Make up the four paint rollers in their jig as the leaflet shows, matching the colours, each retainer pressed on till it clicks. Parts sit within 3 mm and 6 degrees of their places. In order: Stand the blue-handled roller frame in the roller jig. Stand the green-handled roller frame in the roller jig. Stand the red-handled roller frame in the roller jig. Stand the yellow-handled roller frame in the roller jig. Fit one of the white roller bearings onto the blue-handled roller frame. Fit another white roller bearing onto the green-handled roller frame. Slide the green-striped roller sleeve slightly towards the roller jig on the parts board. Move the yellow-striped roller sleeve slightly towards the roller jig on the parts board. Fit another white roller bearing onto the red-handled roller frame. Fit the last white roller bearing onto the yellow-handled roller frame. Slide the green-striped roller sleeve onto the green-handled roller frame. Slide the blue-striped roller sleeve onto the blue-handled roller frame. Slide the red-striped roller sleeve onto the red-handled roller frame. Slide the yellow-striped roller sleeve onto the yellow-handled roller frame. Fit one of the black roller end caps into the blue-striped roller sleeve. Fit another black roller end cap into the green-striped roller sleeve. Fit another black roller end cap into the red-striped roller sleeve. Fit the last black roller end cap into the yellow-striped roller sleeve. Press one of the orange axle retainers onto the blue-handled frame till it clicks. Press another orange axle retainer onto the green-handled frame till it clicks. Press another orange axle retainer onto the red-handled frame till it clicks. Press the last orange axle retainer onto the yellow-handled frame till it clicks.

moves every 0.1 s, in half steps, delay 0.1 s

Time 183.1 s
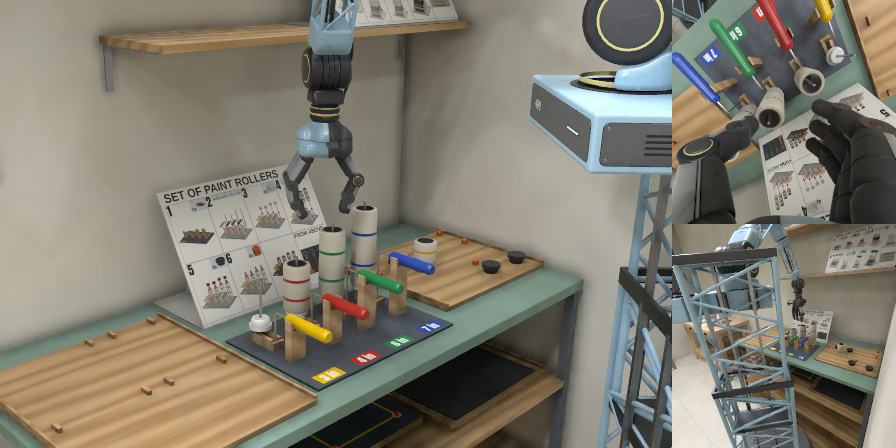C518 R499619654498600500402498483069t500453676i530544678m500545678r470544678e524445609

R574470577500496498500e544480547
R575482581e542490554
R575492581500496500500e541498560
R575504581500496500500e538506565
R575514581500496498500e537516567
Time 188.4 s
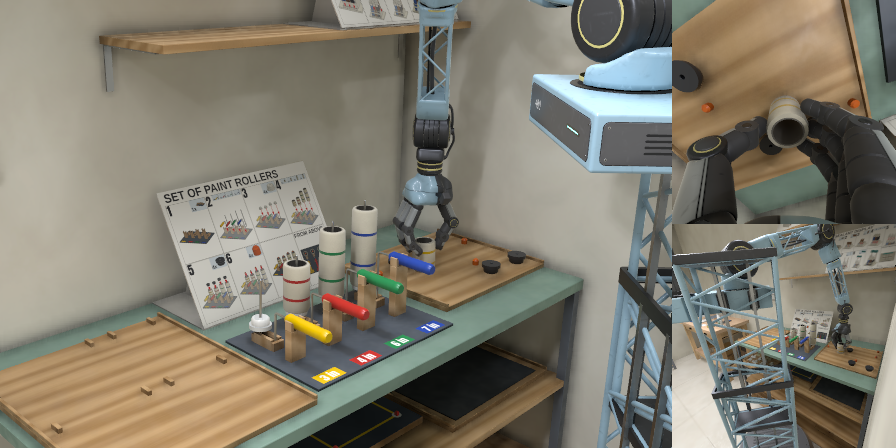C518 R557666717500600500404499472051t500466675i530530677m500540678r470530677e558490673

R500444498t500501500i500503500m500494499e493452481
R497416497t500501500i500502500r500502500e489430470
R492402492
R486398485t500503499m500493499
R480400476t500504499i500499500r500499500
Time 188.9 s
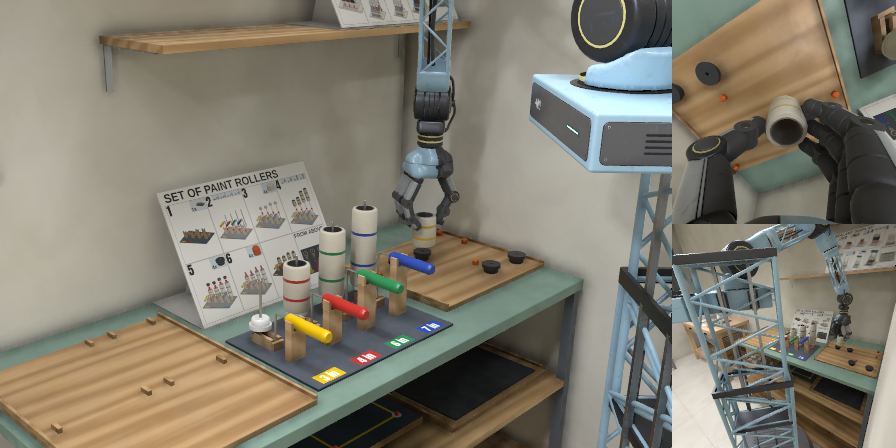C518 R556647715499600500404499472052t500464676i530533678m500539678r470533677e557475667

R470404468m500493499
R461410458t500505499e467426432
R456414453
R451418450
R448424445
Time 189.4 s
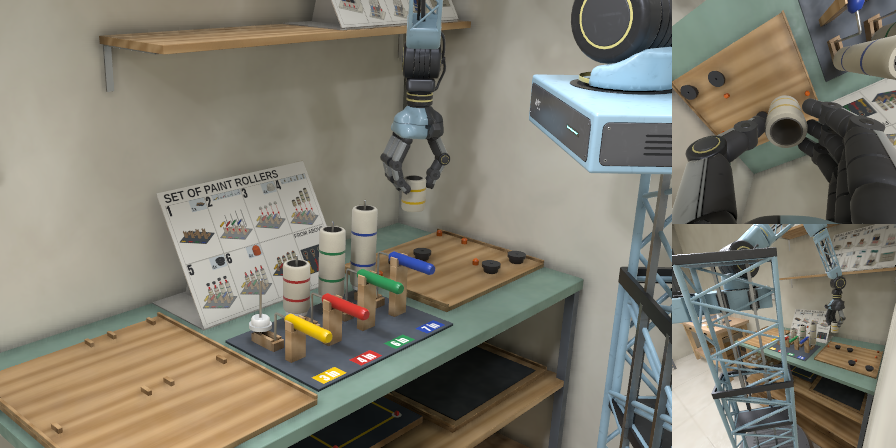C518 R546622705499600500404499472051t500464676i530532678m500539678r470532677e552454651

R444432439
R439442435t500504499m500494499
R436452431
R433464428t500503499e463470425
R430476424e460480427
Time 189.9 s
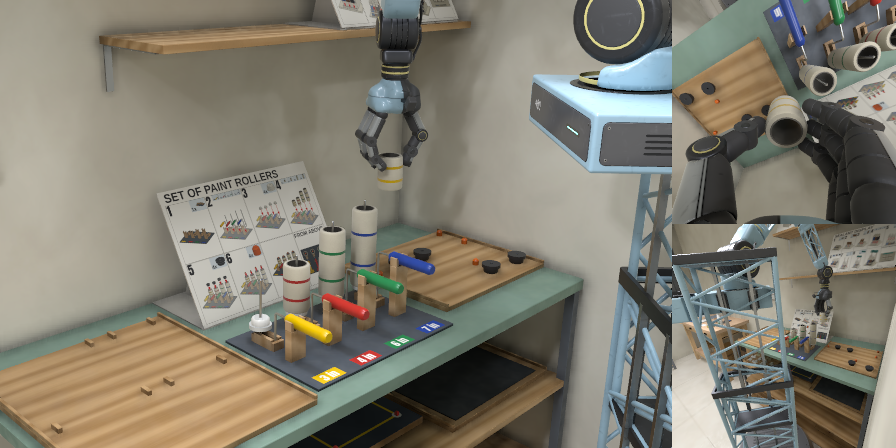C518 R531606688499600500404499472051t500464676i530532678m500539678r470532677e545439631

R428486423
R426492423
R428498423t500505499m500493499
R428500423
R425500421
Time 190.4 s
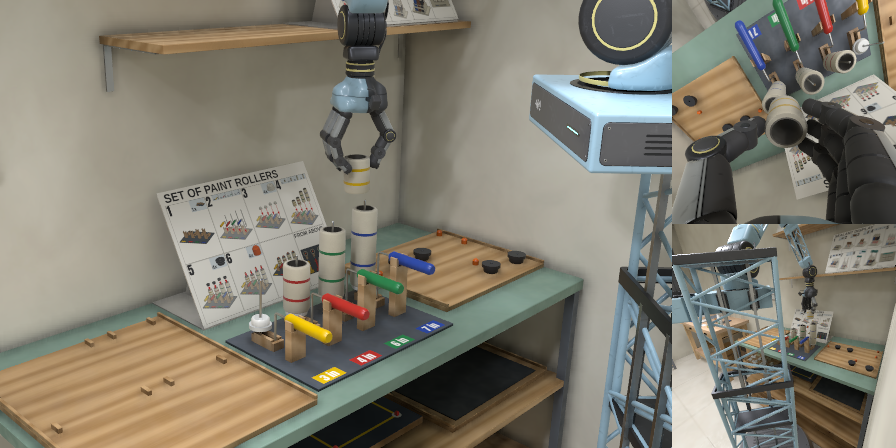C518 R511603667500600500404500472051t500464676i530532678m500539678r470532677e535435613

R425500421
R428502423e464506437
R428506423e464510437
R428514423e466516443
R431526426e463524449
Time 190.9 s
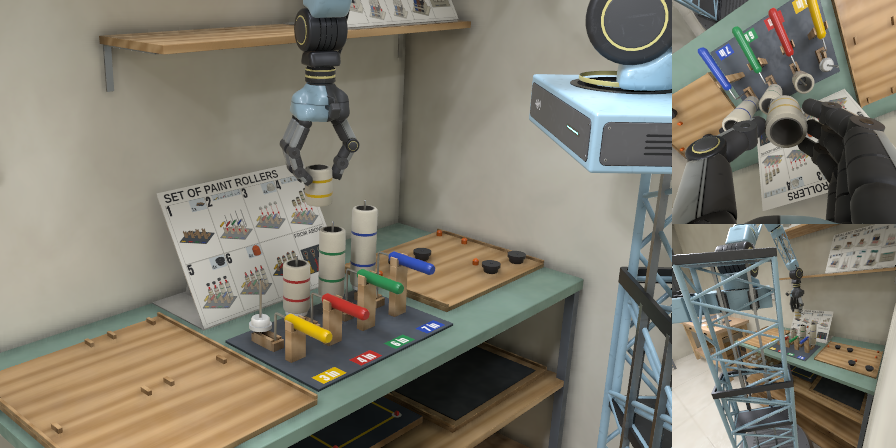C518 R492604646500600500404500472051t500464676i530532678m500539678r470532677e525436596

R434536430e459532457
R436548433e458538463
R441560436e456548470
R445568441e455554476
R450574446499500502500e455560482
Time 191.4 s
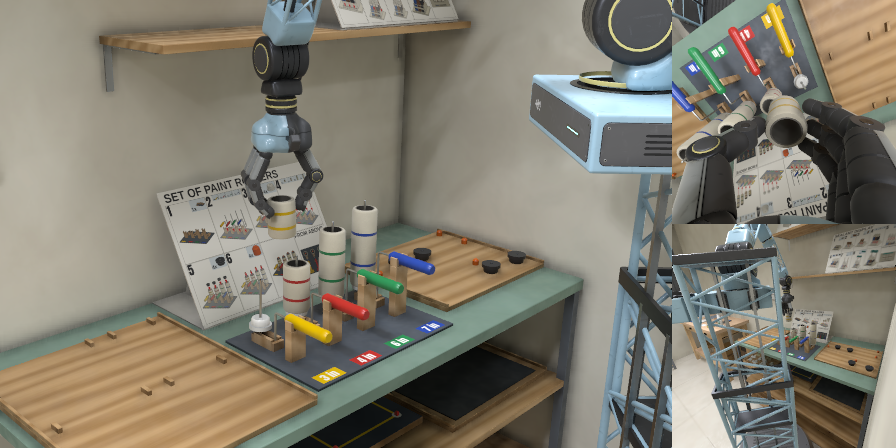C518 R475617627501600500404500472051t500464676i530532678m500539678r470532677e514446583

R461576458e459560493
R475574475e468556506
R487572489e473554517
R496570499e477552526
R498570500e478554530
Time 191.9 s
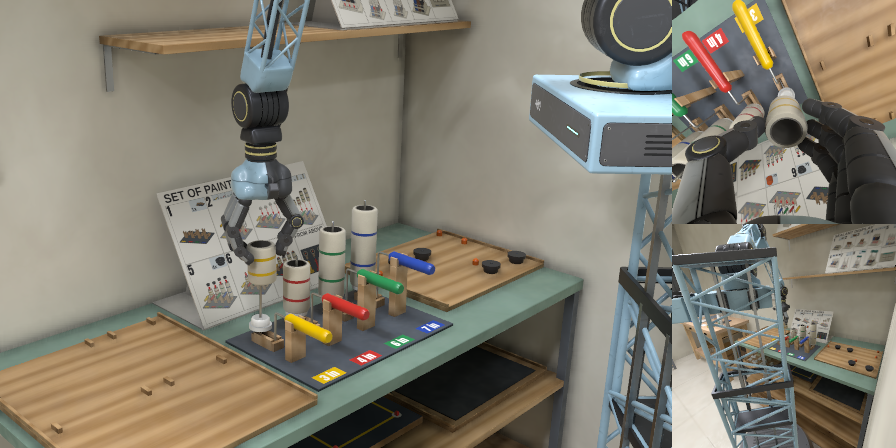C518 R467637619500600499404500472051t500464676i530532678m500539678r470532677e503463581

R498570500e480554527
R498560500e485546524
R500542500e492530518
R500522502e497516511
Re499504506
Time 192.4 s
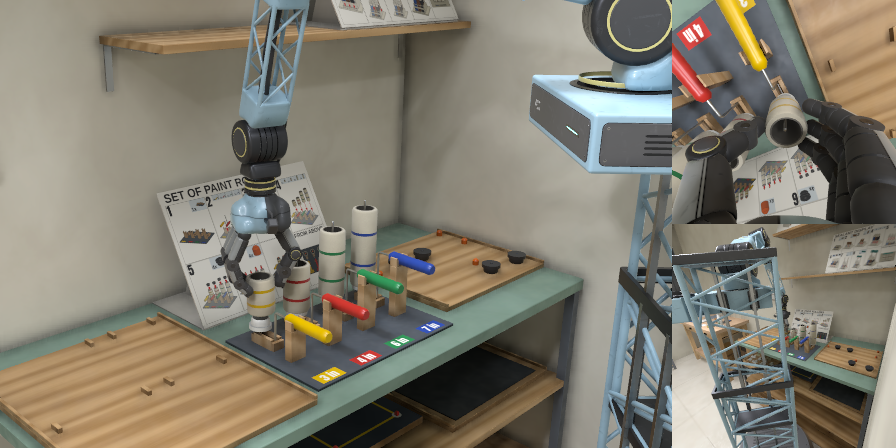C518 R466652619500600499404500472051t500464676i530532678m500539678r470532677e498476586

hold
hold
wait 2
R500502500
R500506500500500502500
R498510499
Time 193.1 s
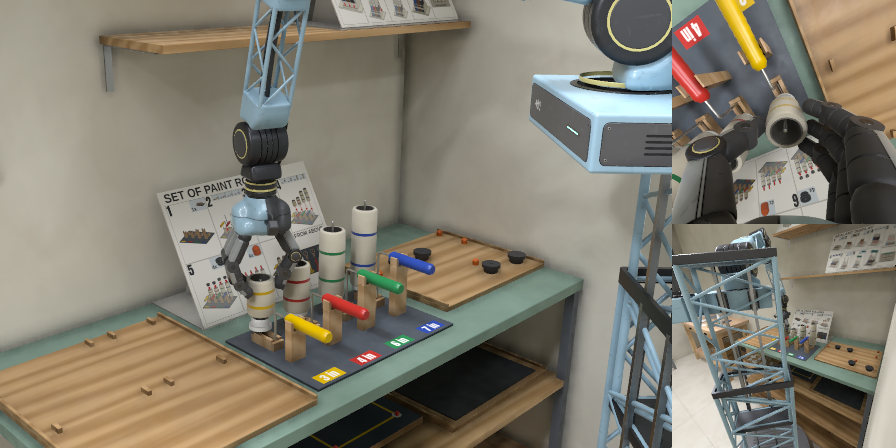C518 R466653619499600499404499472051t500464676i530532678m500539678r470532677e498477587

R498510500500502502500
R500512500
R502512500
R500512500
R500510500
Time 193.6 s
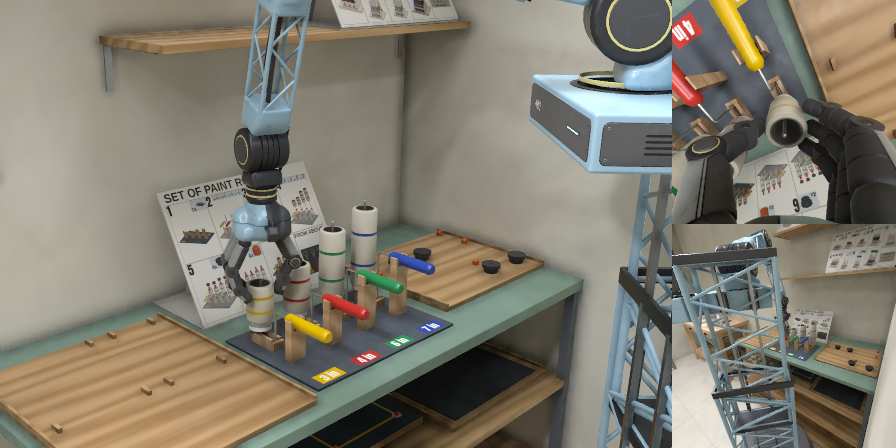C518 R466656619498600499404498473051t500464676i530532678m500539678r470532677e497480589

R500512498
R500510498
R500504500
hold
hold
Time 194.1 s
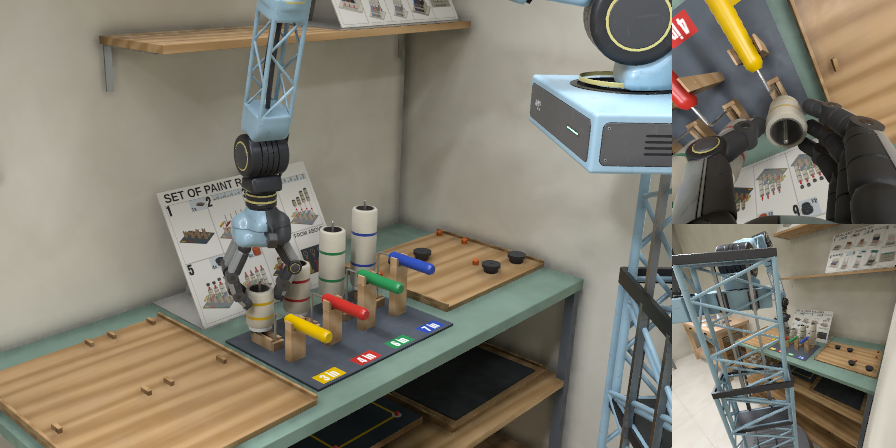C518 R466658619498600500404498473051t500464676i530532678m500539678r470532677e497481590

Rt500503500m500494499
R500500500t500501500m500497500
Rt500499500m500501500
Ri500501500r500501500
Rt500499500i500502500m500501500r500502500
Rt500499500m500501500
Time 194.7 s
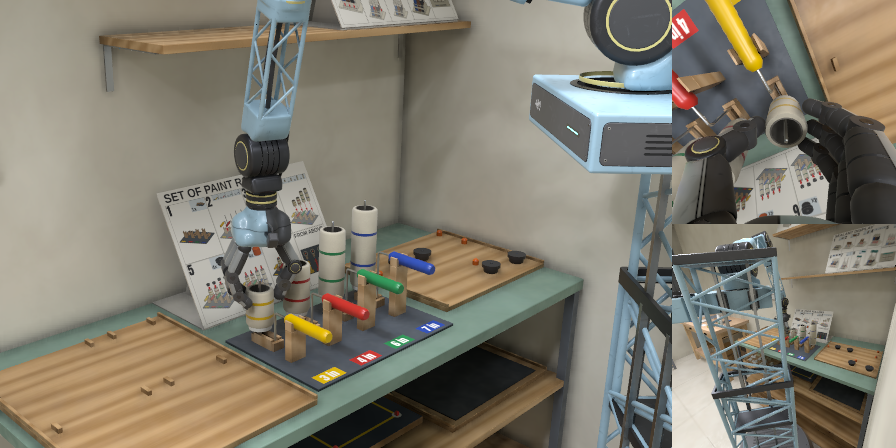C518 R466658619498600499404498473054t500463676i530533678m500540678r470533677e497481590

Rt500497500i500503500m500503500r500503500
Rt500493500i500507500m500506500r500507500
Ri500508500m500505500r500507500
Rm500502500
Rm500499500
Rm500498500r500502501
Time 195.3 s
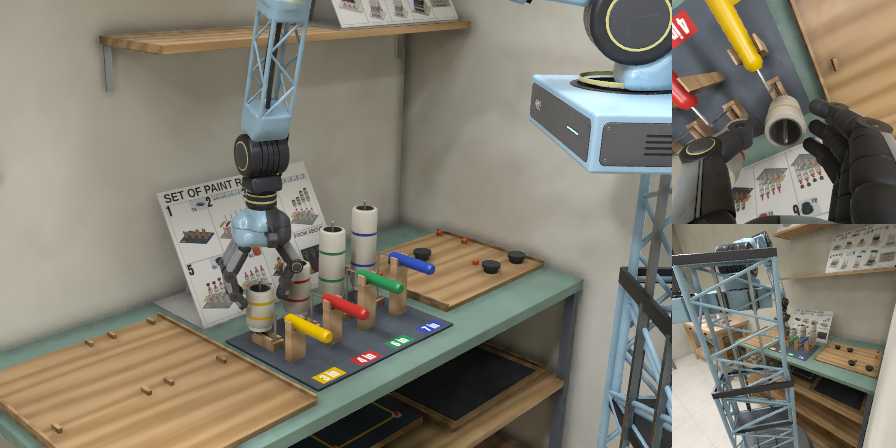C518 R466658619498600499404498473065t500456676i530542678m500544678r470541677e497481590

R500498500m500497500
R500484500
R500464500
R505442505498498500500
R511430512
R522420530500496500500
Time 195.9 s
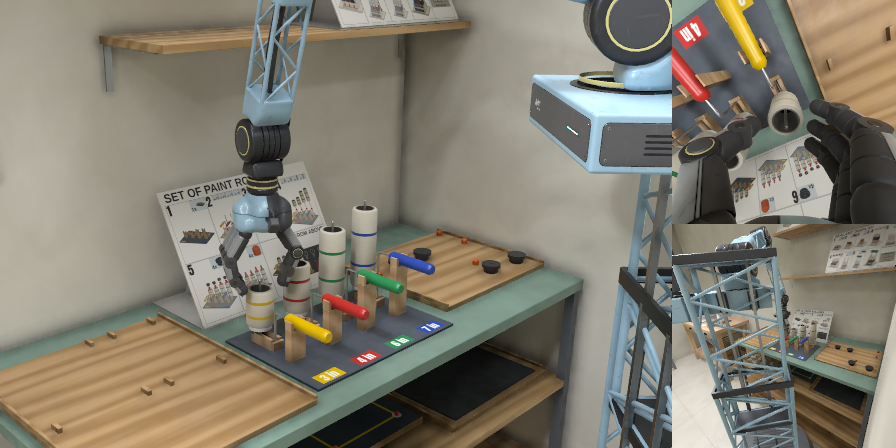C518 R466649620498600499404497472063t500456676i530542678m500542678r470542678e499475590

R533416543500494500500
R542416554500492498500
R545418559500490498500
R548424561502490500500
R551432566502490500500e544444522
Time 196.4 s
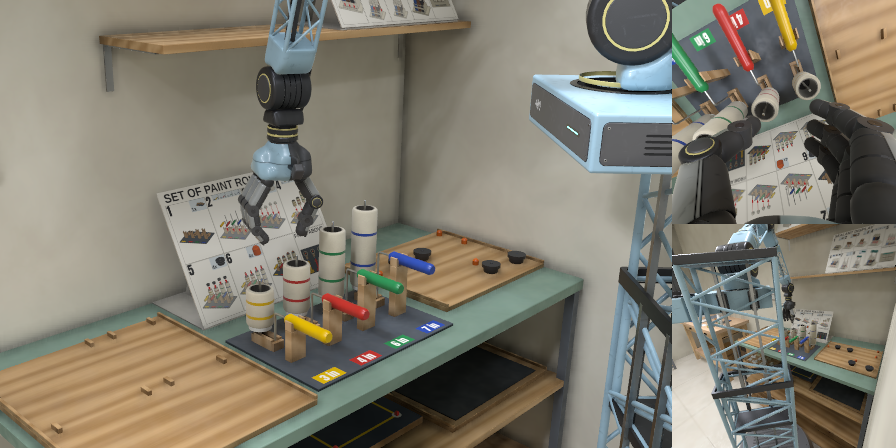C518 R476627633497600499406497466063t500456676i530542678m500542678r470542678e510455595

R557444573502490500500
R558454579504490501500
R563468581504488501500
R565476583507488502500
R568488584507488502500
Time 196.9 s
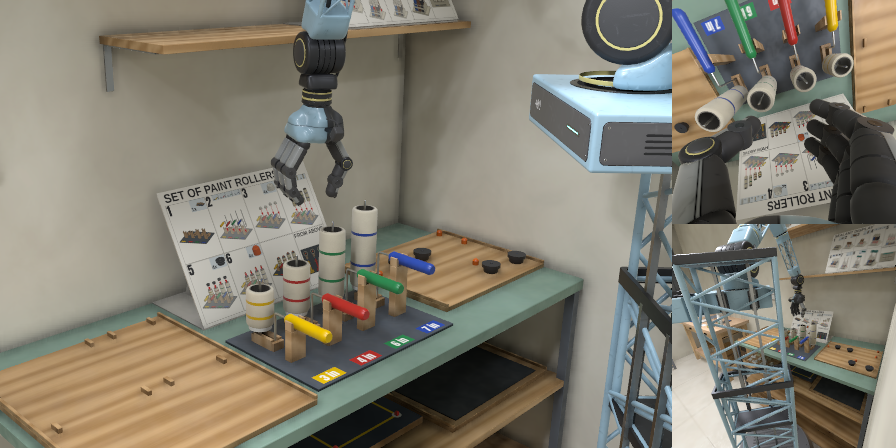C518 R492614653496600502410497456063t500456676i530542678m500542678r470542678e524443606

R566494585507488504500
R566500587507486504500
R568504586507486504500
R568510584505488503500
R565518583505488503500e558516577
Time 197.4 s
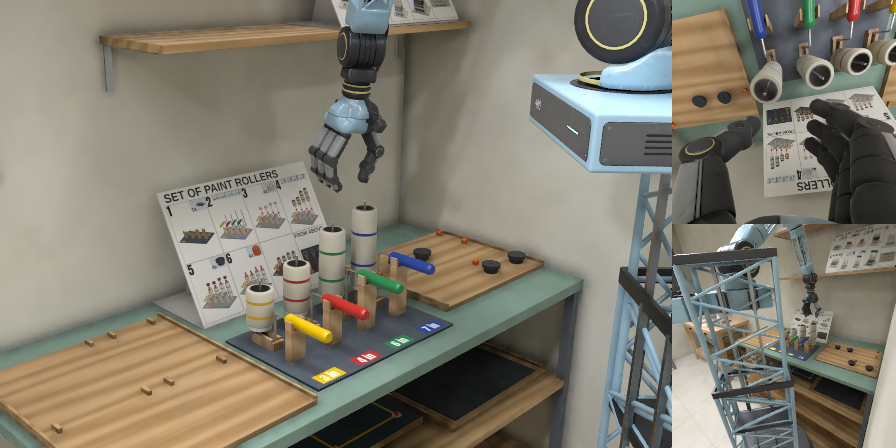C518 R510614677491599508417497445063t500456676i530542678m500542678r470542678e540440627

R563530581502488501500
R561542580502488500500
R555554575500490498500
R552564570497490497500
R546572563497490495500
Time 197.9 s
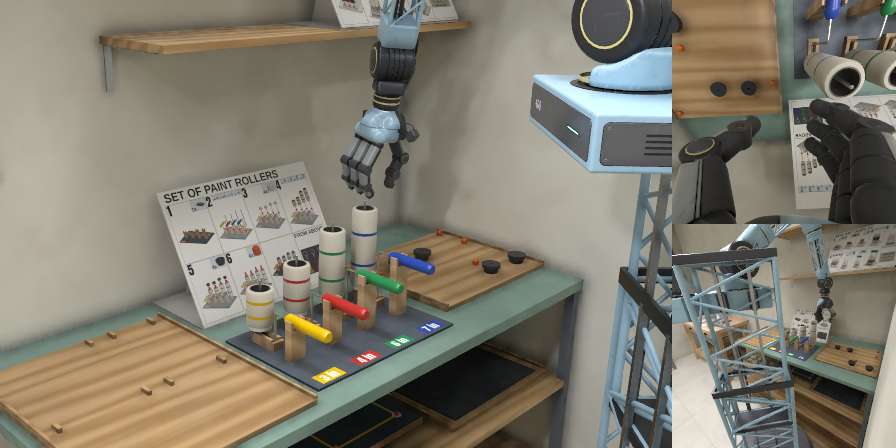C518 R526625698491599507423498436063t500456676i530542678m500542678r470542678e553449648

R543578560496492493500
R542584556494492491500
R540586554494492491500e495590547
R534588547496494493500e493592541
R528592539497494495500e497592538
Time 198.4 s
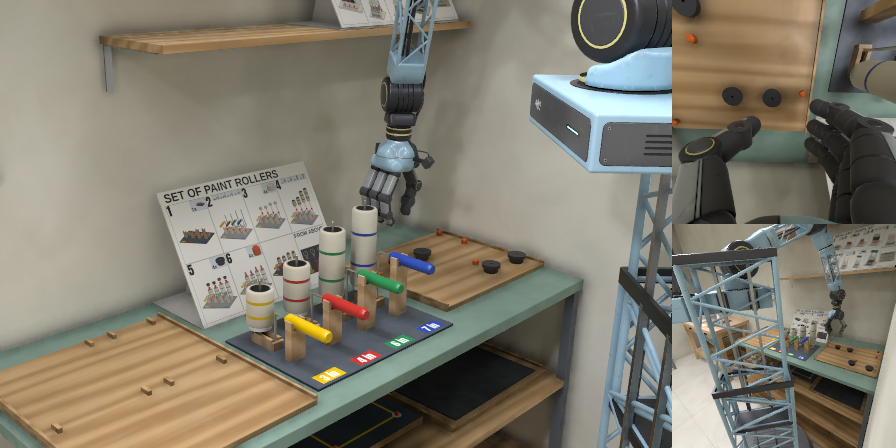C518 R537647714498600501429499430063t500456676i530542678m500542678r470542678e555471664

R518588522e497586532
R509578510
R503556503502500500500
R500536500
R498516499
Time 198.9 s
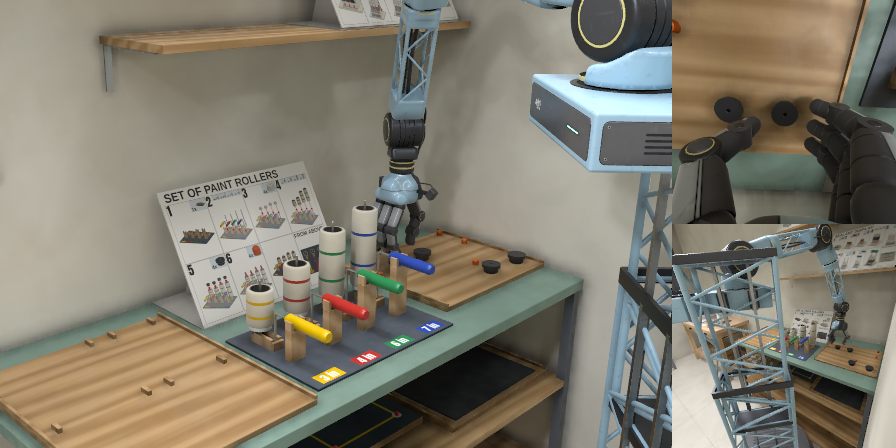C518 R541667719500600499430499428063t500456676i530542678m500542678r470542678e554492671

R500506498
hold
hold
hold
R500518500t500503500i500498500m500497500r500497500
R498536500i500499500m500498500r500498500
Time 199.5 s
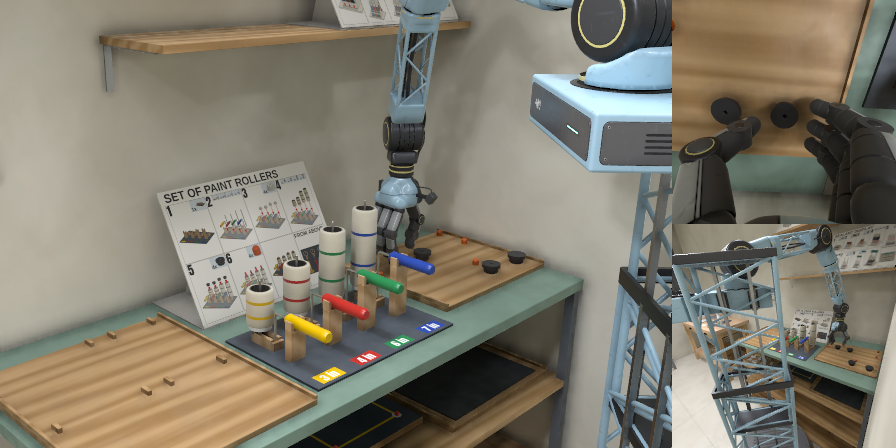C518 R540669719500600500430500428063t500456676i530542678m500542678r470542678e554494671

R498538500t500507499i500497500m500496499r500496499
R500528500t500501500i500498500m500499500r500498500
R500514498m500499500r500499500
hold
R500500500
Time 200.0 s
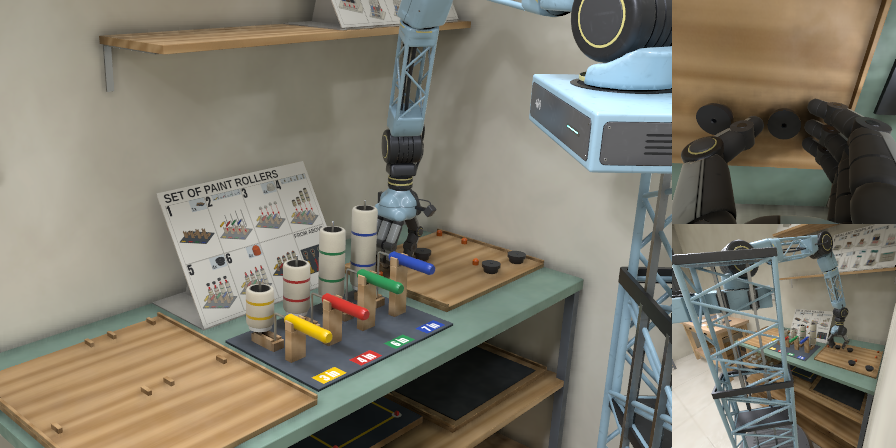C518 R540676718500600500430500428056t500459676i530539678m500539678r470539678e553501673

hold
Rt500502500i500499500m500498500r500498500
Rt500505500i500495500m500495500r500495500
Ri500492500m500495500r500495500
Rt500505500i500495500m500495500r500495500
Rt500505500i500495500m500495500r500495500
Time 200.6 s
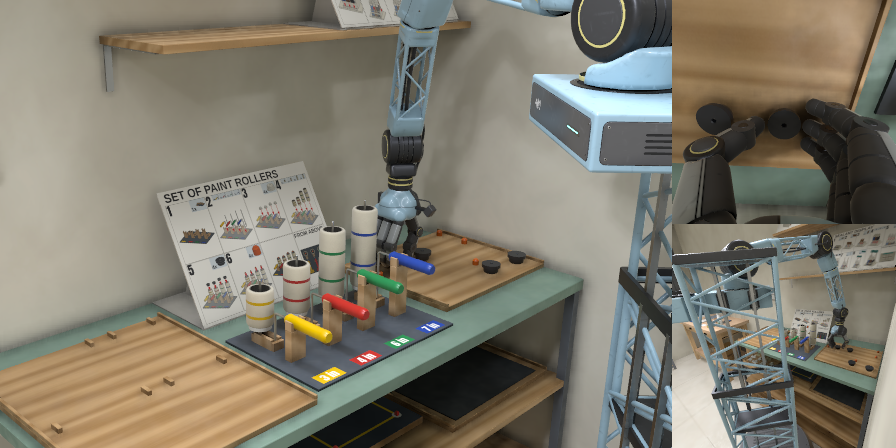C518 R540676719500600500430500428050t500462676i530535678m500535678r470536678e553501673

Rt500505500i500496500m500495500r500495500
Rt500501500i500499500m500499500r500499500
Rt500505499i500498500m500497500r500498500
Rt500509498i500496499m500495499r500496499
Rt500511497i500495499m500494498r500495499
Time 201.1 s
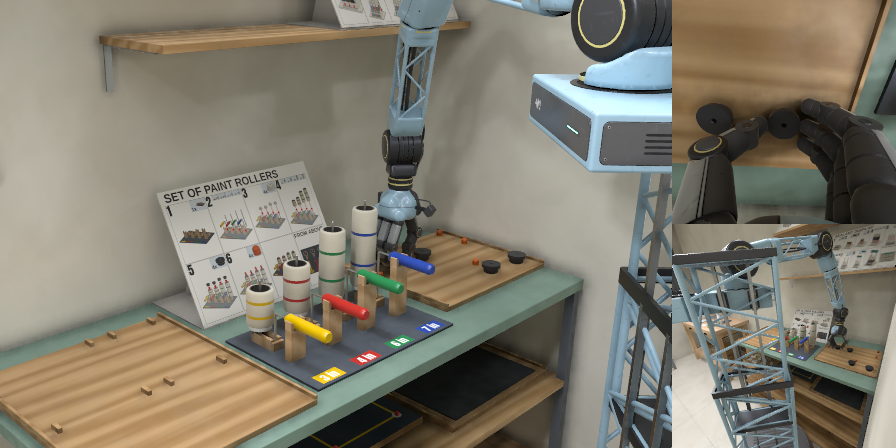C518 R540676719500600500430500428042t500466676i530530678m500531678r470531678e553501673

Rt500509498
Ri500497499m500491498r500497499
Rt500504499i500499500m500492499
Rt500502500r500500501
Rt500501500i500501501m500493499r500501501
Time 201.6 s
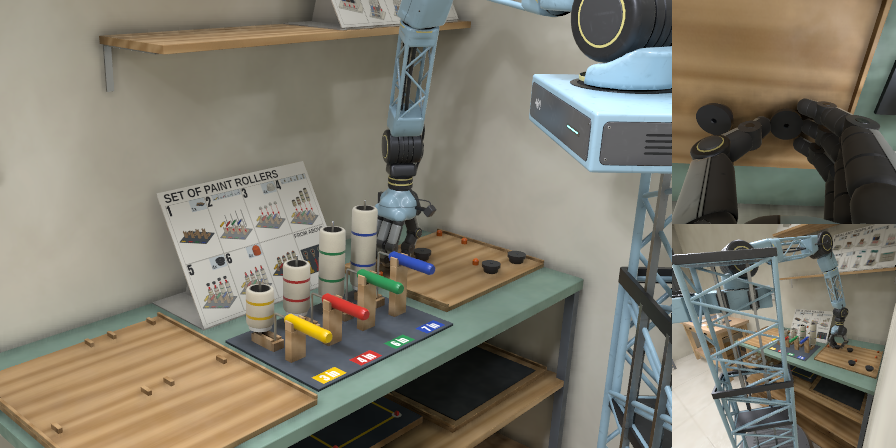C518 R540676719500600500430500428040t500470675i530526677m500533679r470525677e553501673

R500496498t500501500i500502501r500502501
R500480500t500501500m500495499
R500456500t500501500r500502500
R500426500t500501500i500501500
R501404498t500501500
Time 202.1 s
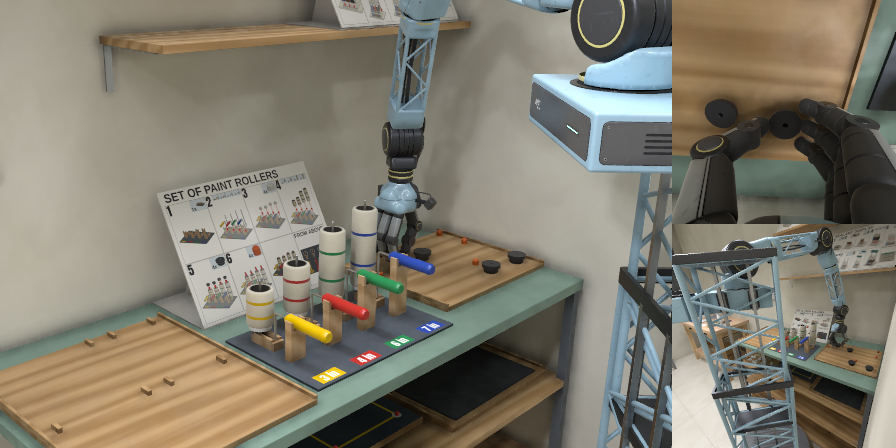C518 R540670719500600500430500428041t500468676i530527678m500532679r470527678e554497672

R497392495i500501500m500496499r500501500e499406469
R493392487t500501500i500501500e493406461
R481398472
R473406455
R463418439
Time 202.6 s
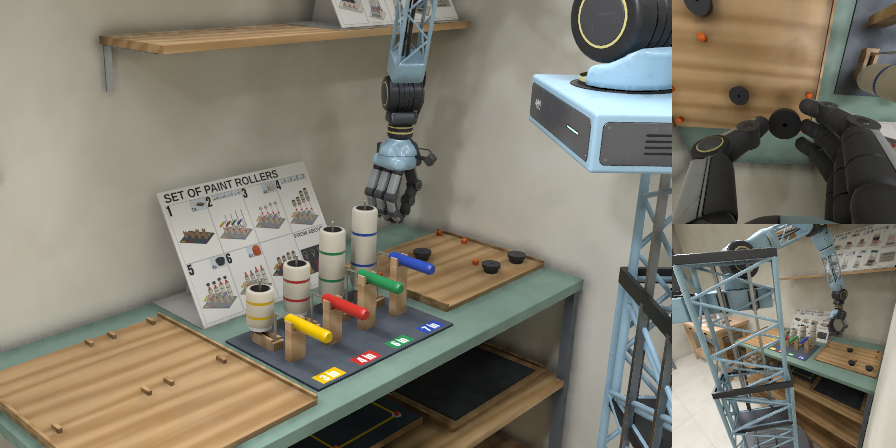C518 R537642714499600500430500428041t500468676i530528678m500532678r470529678e554473664

R456432428
R450444420
R447452416
R446454414e460452429
R449456416e464456428
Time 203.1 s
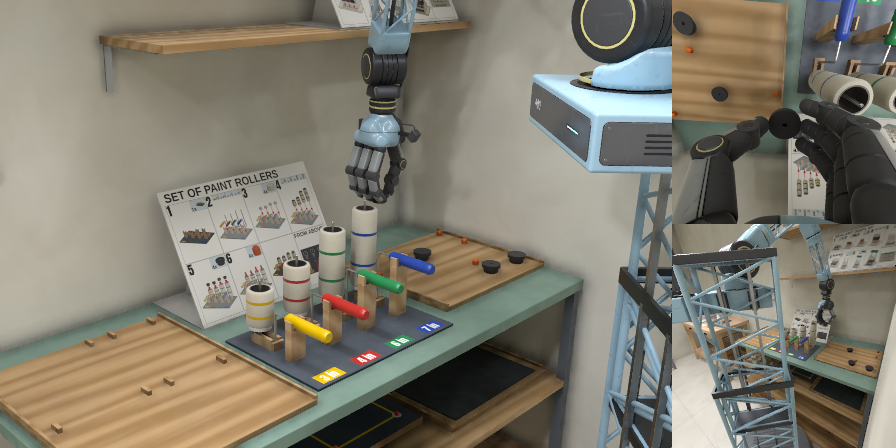C518 R524624691500600500430500428041t500468676i530528678m500532678r470529678e545451643

R453460427e472462437
R463468441e480470449
R476478459e485478464
R483486473
R493494487
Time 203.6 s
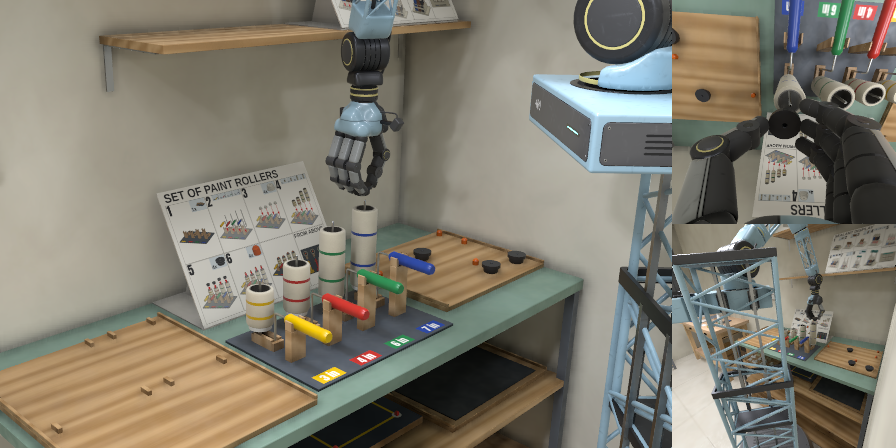C518 R516617677500600500430500428041t500468676i530528678m500532678r470529678e540444632

R497498495
R500500500
hold
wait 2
R501500498
R505502495
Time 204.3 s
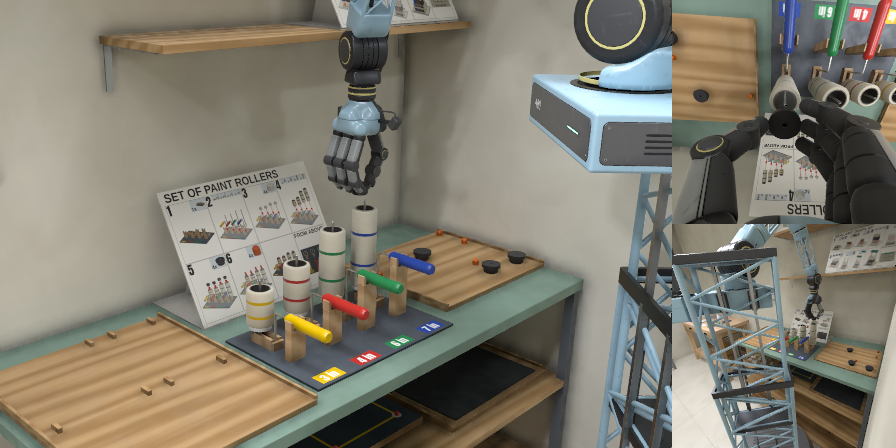C518 R515616676500600500430500428041t500468676i530528678m500532678r470529678e539444631

R509502494
R509502494
R508502492
R508504492
R508504492498500500500
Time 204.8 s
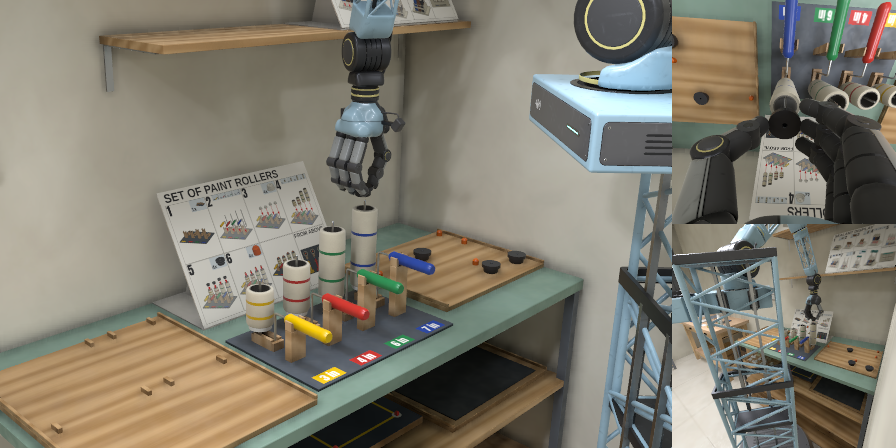C518 R517617675500600500430500428041t500468676i530528678m500532678r470529678e540443631

R507504494
R504504499
R500506500
R500508500
R500510500
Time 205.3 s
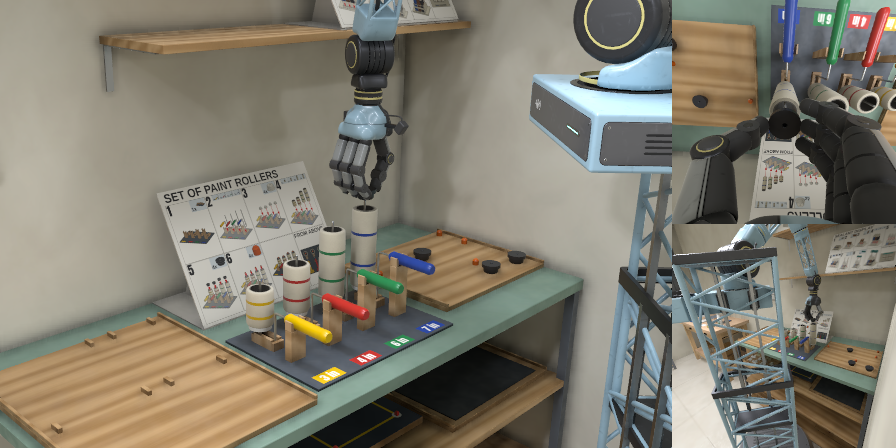C518 R518618674500600499430499428041t500468676i530528678m500532678r470529678e541444632

R500512500
R500512498
R500512498t500502499
R500510498
R500510498
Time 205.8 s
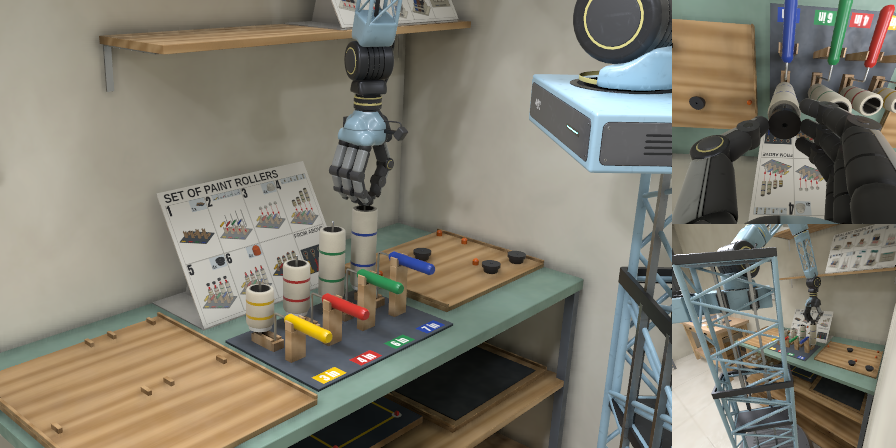C518 R518621674500600499430499428041t500468676i530528678m500532678r470529678e540446634

R500510498502500500500i500499500m500495499r500499500
R500512498t500503499
R500512498t500504499
R500512498m500495499
R500510500
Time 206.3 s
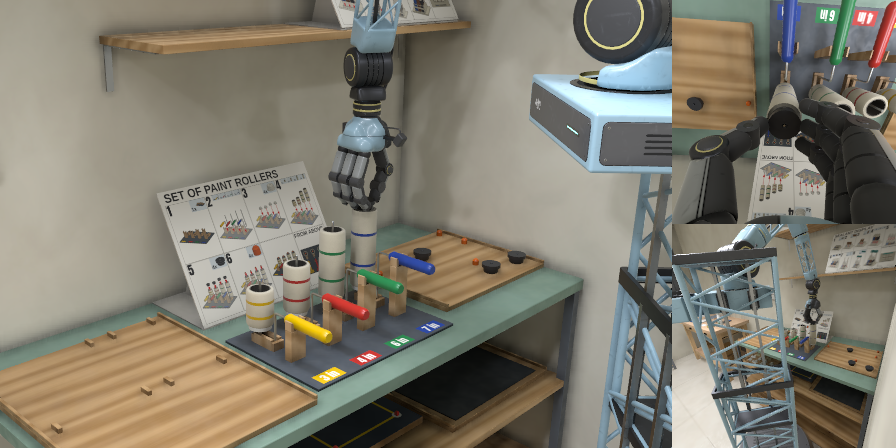C518 R518625673500600500430500428040t500468676i530528678m500532678r470528678e538448635

R500506500t500503499
Rm500496499
hold
Rm500495499
Rt500502500m500496499
Rt500501500m500498500
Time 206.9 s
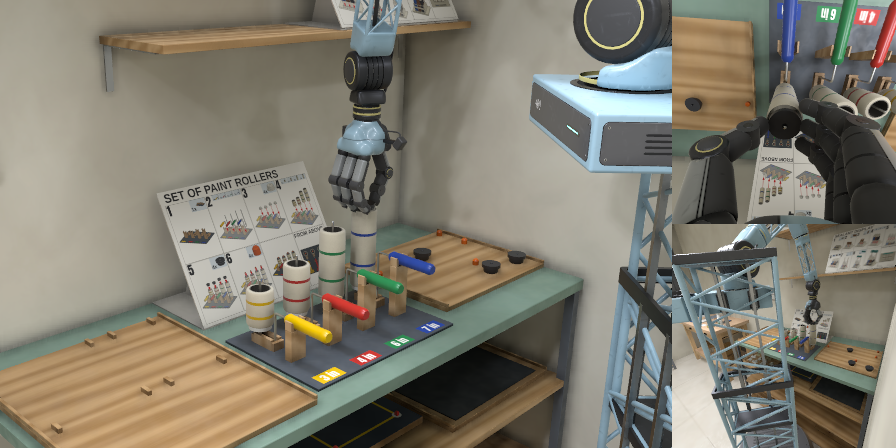C518 R518626673500600500430500428040t500468676i530528678m500532678r470528678e538449635

Rt500499500m500501500
Ri500501500r500501500
Rt500499500i500502500m500501500r500502500
Rt500499500m500501500
Rt500497500i500504500m500503500r500504500
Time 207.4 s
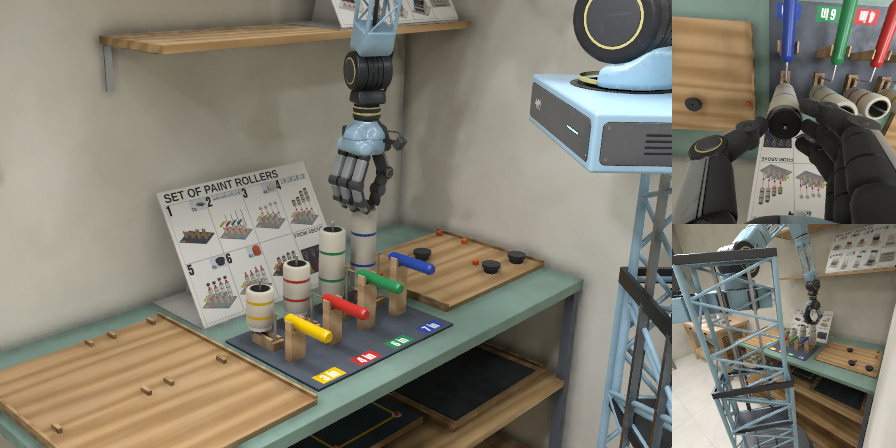C518 R518626673500600500430500428043t500467676i530529678m500533679r470529678e538449635

Rt500494500i500508500m500506500r500508500
Rt500493500i500509500r500509500
hold
Rm500501499
Rt500498500
